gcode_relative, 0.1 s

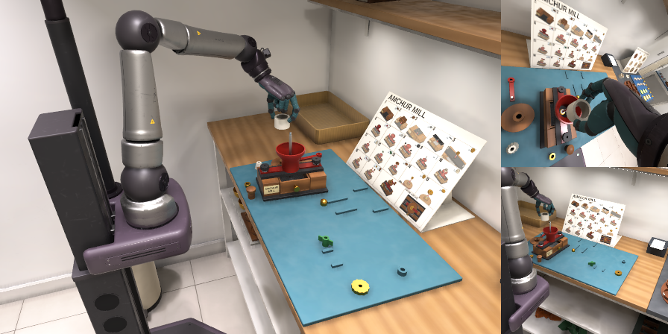R 500 184 266, 0 1 -100, 75 -67 0, 42, tips 15 16 124, 24 73 125, 7 73 125, -10 42 56, -22 42 51. Base. Camera 113 -862 748, 22 83 -51, 96 -28 -5

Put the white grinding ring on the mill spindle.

G91 G1 X2.1 Y-2.5 Z-2.3 A0.0 B0.1 C-0.7 S27.0
